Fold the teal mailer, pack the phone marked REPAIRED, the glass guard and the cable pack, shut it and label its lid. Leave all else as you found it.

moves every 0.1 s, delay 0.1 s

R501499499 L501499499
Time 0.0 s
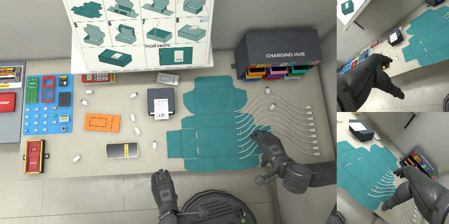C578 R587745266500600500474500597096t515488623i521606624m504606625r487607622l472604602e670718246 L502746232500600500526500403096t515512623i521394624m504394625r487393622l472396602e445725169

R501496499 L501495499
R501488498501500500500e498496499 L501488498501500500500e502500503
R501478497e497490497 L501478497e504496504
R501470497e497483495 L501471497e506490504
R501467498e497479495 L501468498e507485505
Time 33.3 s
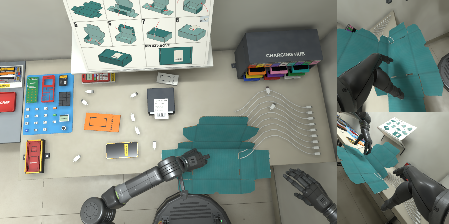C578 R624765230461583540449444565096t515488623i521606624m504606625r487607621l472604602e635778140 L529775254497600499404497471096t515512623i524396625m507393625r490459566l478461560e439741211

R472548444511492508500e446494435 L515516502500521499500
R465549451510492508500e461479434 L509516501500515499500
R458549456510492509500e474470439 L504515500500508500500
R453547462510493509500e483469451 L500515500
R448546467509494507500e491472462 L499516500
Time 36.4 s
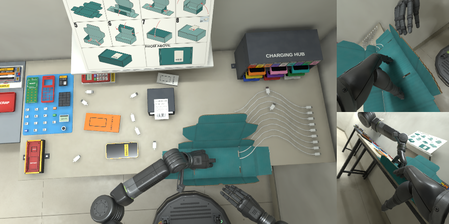C578 R568786218458584535435445553096t515488623i521606624m504606625r487607621l474602604e643767124 L534786255502600502400502496096t515512623i524394624m504392625r490459566l478461560e446746212

R503496525493501493500l499500500 Lm502501501
R502501523495501494500l500498501
R502504519495501495500 Lt499501499m502502501
R502506515496501497500r496503499 Lm502502502
R502506512497501498500l499502499
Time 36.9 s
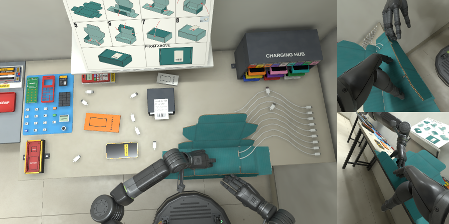C578 R569783228469591527430459558096t515488623i521606624m504606625r490606622l473603603e642774142 L534786255502600502400502495096t516512623i524394624m505391624r490459566l478461560e446746213

R502506508r495502500 Lm502503502
R502504502r495501500 Lm503503502
R501501494500500502500r494501500 Lm503504502
R501499486501500504500r495500500
R500500480503500505500 Lt500501499m503505503
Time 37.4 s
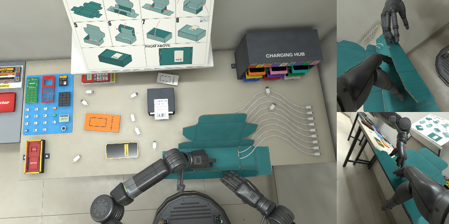C578 R570783229470592526429460559096t515488623i521606624m504606625r488608621l472605602e642774144 L534786255502600502400502495096t515513622i524394624m506391624r490459566l478461560e446747213

R500505477505500507500 Lt500502499
R499511477507500510500 Lt500503498m502505503
R499516475508500511500r500499500 Lt500500501m502506503
R498520473508501511500e516465465 Lt500498502
R499518478506501507500r502499500e517469480
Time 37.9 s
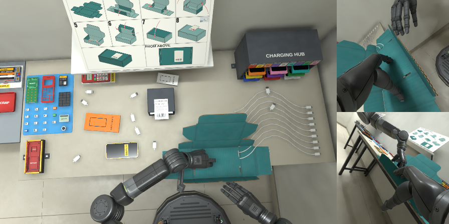C578 R569785219458584535435446553096t515488623i521606624m504606625r484608621l471605602e645765125 L534786255502600502400502495096t515515621i524394624m506392625r490459566l478461560e446747213

R500511489r503500500e511483492
Lm503507502
Lt500498501
hold
R500500501
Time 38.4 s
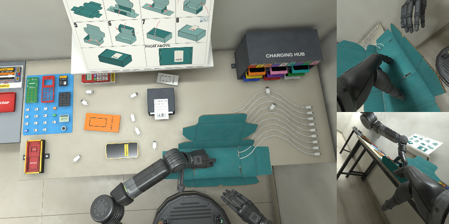C578 R568790213454579540439439551096t515488623i521606624m504606625r488607621l472605602e650758120 L535786255502600502400502495096t515513623i524394624m506392625r490459566l478461560e446746213

Rr500497501 Lm502507502
Ri501500500m501500500r499479500l501490505
Ri502500500r501443483l504460505 Lm502508502
Ri502500500m502500500r502438457l507437484
Rr503458450l506446457
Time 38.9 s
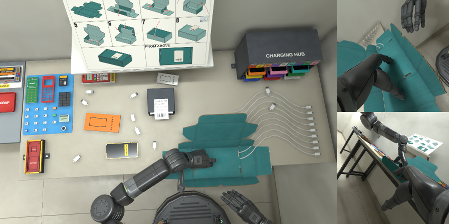C578 R569790213454579539439439551096t515488623i523605625m505606625r488566616l474579609e650757120 L535786255502600502400502495096t515513623i524394624m506393625r490459566l478461560e446746213

Rr501487462l503473456
Rl500497473 Lt501498501
Rr500500494l500501490 Lm503508503
R503500502t500503501i500497500m500496500r500500497l501501495 Lm503509503
R516499504498500500500t500505501i500496500m500495500
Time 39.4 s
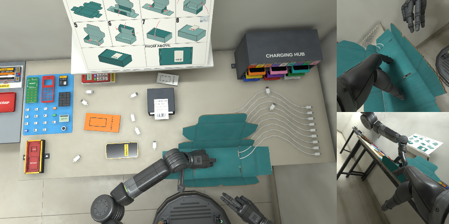C578 R569790213454579539439439551096t515488623i523604625m506606625r490540568l478539562e650757120 L535786255502600502400502495096t515512623i524394624m506393625r490459566l478461560e446746213

R531498507496499500500i500497500m500495500e523476509
R542495510494498500500t500504501i501501499m500495500
R546492512493498500500t500506500i501503498m500495500
R547488513493498500500t500506500m500495500
R547484515493498500500i500508498m500495500 Lm502509502
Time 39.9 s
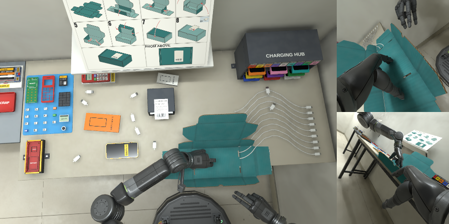C578 R583788215453582533438442554088t515494625i523595627m506599625r490540566l479539559e658749122 L535786255502600502400502495096t515512623i524394624m506393625r490459566l478461560e446746213

R545479517493498500500t500504500m500495500 Lt500498500
R543475518493499500500t500505500m500495500e515483513 Lm502510503
R539471518494499500500t500506500m500495500e515483515
R535469518495499500500t500505500m500495500e514485515
R531470518t500505500m500495500e511489514
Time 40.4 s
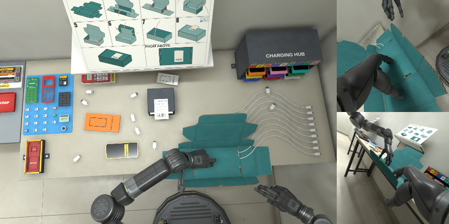C578 R604778222452585523437448558079t515503624i523603625m506591625r490540566l479539559e663742126 L535786255502600502400502495096t515511623i524394624m506394625r490459566l478461560e446746213

R526473516t500505500m500495500 Lt500500501
R515483510t500505500m500495500
R505493504t500504500m500495500
Rt500504500m500495500 Lt500501500
Rt500504500m500495500
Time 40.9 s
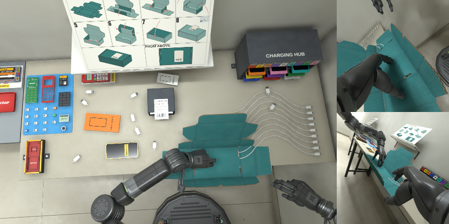C578 R615768228452585520436450559069t515510624i523603625m506583625r490540566l479539559e666739131 L535786255502600502400502495096t515511623i524394624m506394625r490459566l478461560e446746213

Rt500504500m500495500
Rm500495500
Rt500503500m500495500
Rt500503500m500495500
R499501501m500495500 Lt500501499
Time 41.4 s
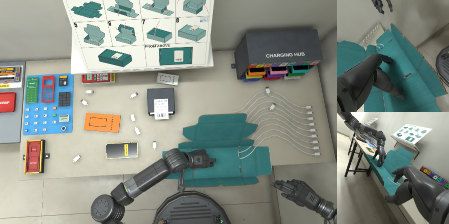C578 R615768228452585521436450559060t515514624i523603625m506576625r490540566l479539559e666739130 L535786255502600502400502495096t515512623i524394624m506394625r490459566l478461560e446746213

Rt500503500m500495500
Rm500495500 Lm502508502
Rt500502500m500495500
Rt500502500m500495500 Lt500500501
Rt500502500m500495500
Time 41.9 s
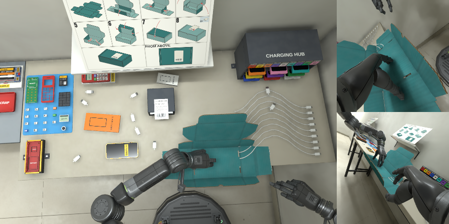C578 R614769228452585521436450559053t515518624i523603625m506568625r490540566l479539559e666739130 L535786255502600502400502495096t515513622i524394624m506394625r490459566l478461560e446747213

R499499502t500502500m500495500
R497499503t500503500m500495500 Lt500499500
R495500504499500501500m500495500
R493500505498499502500t500503500m500495500e501504507
R492500507497499502500t500503500m500495500e501506509
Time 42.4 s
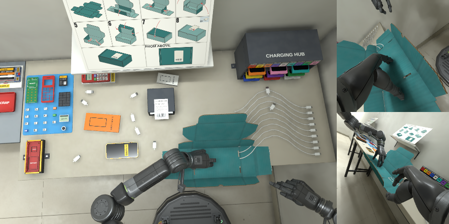C578 R613769228451585520437450559045t515521624i523603625m506560625r490540566l479539559e667739132 L535786255502600502400502495096t515513622i524394624m506394625r490459566l478461560e446747213

R489500508497499503500m500495500e500508512
R487501510497499503500t500503500m500495500e501507513 Lm503508502
R485500511496499504500t500503500m500495500e501508516 Lt500499500
R484500512495499503500t500503500m500496500e502506518
R482499513495499503500t500503500e502506521
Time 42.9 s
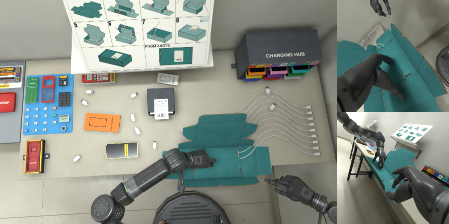C578 R609769232447583515438450560038t515525624i523603625m506553625r490540566l479539559e667742137 L535786255502600502400502495096t515512622i524394624m506393625r490459566l478461560e446746213

R481499514494499503500t500503500e502506522 Lt500501499
R480499514494499503500t500503500e502505524 Lt499503498m502509503
R480498514493499503500t499503500e502503526 Lt499504498
R480498514493499502500t499503500e502501527 Lt500500501
R481497515492499501500t500503500e502499529 Lt500498502
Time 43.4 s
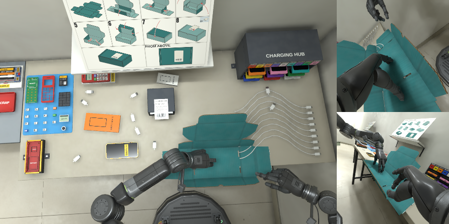C578 R600769237443582506439453564033t515529624i523603625m506551625r490540566l479539559e668744148 L535786255502600502400502495096t515514621i524394624m506393625r490459566l478461560e446747213

R482498516492500500500t500503500e502497529
R484497516492500499500t500503500 Lm502509503
R485498516492501498500t500503500
R488497515492502497500t500503500e502489526 Lt501499501
R491497515492503497500t500503500e503486524
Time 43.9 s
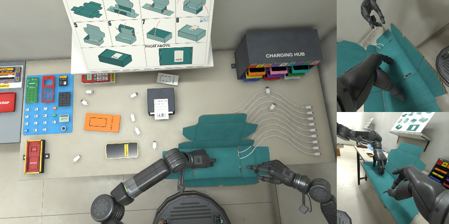C578 R592768244443582494439462569028t515534624i523603625m506551625r490540566l479539559e669742162 L535786255502600502400502495096t515513622i524394624m507393625r490459566l478461560e446747213

R495497516492504496500t500503500e504482523 Lt501498500m502509503
R498497516492506495500t500503500e503482521
R501497517492507495500t500503500e503480518 Lt500498500
R504496516493508495500t500503500e503479515
R508496516494509495500t500503500e503479513 Lt500499501
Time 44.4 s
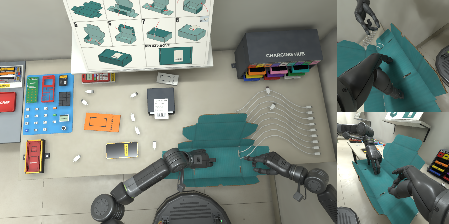C578 R590767251448584487443477579024t515538624i523603625m506551625r490540566l479539559e670733175 L535786255502600502400502495096t516511623i524394624m507393625r490459566l478461560e446746212

R512496515494510495500t500503500e504478509
R514496515494511495500t500504500e504478507 Lt500500501
R516495515495511495500t500507497i500496501m500496498r500500499e503478506
R518494515495512496500t500502500i500499500m501500500r501500500e503481503
R520494514496512496500i500496500e503482500 Lt499501500
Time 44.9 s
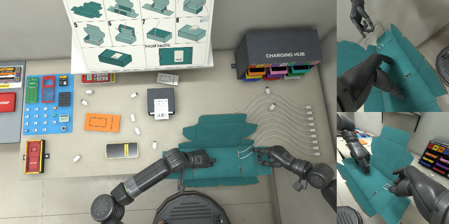C578 R596765258452587486454489588019t516542624i523602625m506551626r490540566l479539559e672724178 L535786255502600502400502495096t516511623i524394624m507394625r490459566l478461560e446746213

R521494512496513497500i500497500e503483498
R521494511497512497500t499501500i500496500e503486496
R521494510497512498500i500496500r499500500e502488497 Lm501508502
R520494510498511498500i500496500e502488497
R519494509498511499500i500496500e502489496 Lt500501499
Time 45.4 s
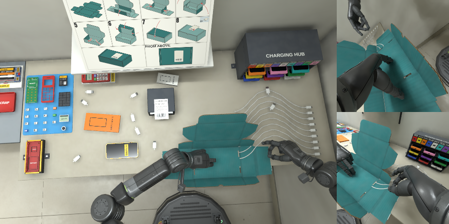C578 R606763264454588490473496596017t516542625i523596626m507551626r491540566l479539559e673717177 L535786255502600502400502495096t515512623i524394624m507394625r490459566l478461560e446746213

R518495507498510500500i501496500e502491495
R516496506498509500500t499499500e502493495 Lt500501500
R515496505499508500500i500496500e501495496
R512496504499507500500i500496500e501496497
R510497503499506500500i500496500e501497496
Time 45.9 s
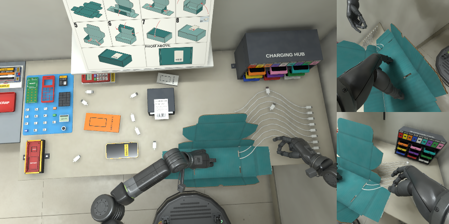C578 R615761267453588495489499599015t516541625i524591626m507551626r490540566l479539559e674713175 L535786255502600502400502495096t515513623i524394624m506394625r490459566l478461560e446747213

R507497502500504500500i500496500e501497497 Lt500499500
R504498502500503500500i500496500e501497498
R502499501i500496500
Ri500496500 Lt500499500
Ri500496500
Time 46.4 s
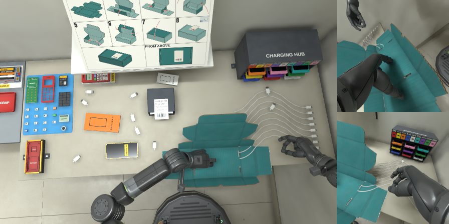C578 R619760269453588498495500600012t516541625i524584626m507551626r490540566l479539559e674711174 L535786255502600502400502495096t515512623i524394624m506394625r490459566l478461560e446747213

Ri500495500 Lt500498500m502508503
Ri500495500
Ri500495500 Lt500498500
Ri500494500 Lt500497501
Ri500494500
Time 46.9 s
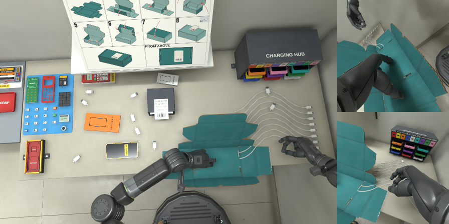C578 R619760269453588498495500600008t516541625i524577626m507551626r490540566l479539559e674711174 L535786255502600502400502495096t515511623i524394624m506393625r490459566l478461560e446747213

R499499500i500494500
Ri500494500
Ri500494500
Ri500494500
Ri500494500 Lt501498500
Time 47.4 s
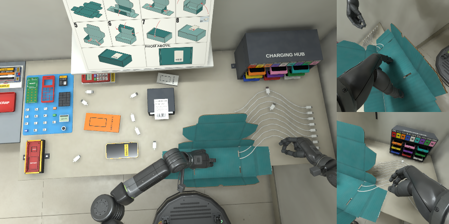C578 R619760268453588498495500600004t516541625i524568626m507551626r490540566l479539559e674711174 L535786255502600502400502495096t515510623i524394624m506393625r490459566l478461560e446746213

Ri500494499
Ri500494499
R498504505i500494500
R497512513501500501500
R495520520501500502500i500496500
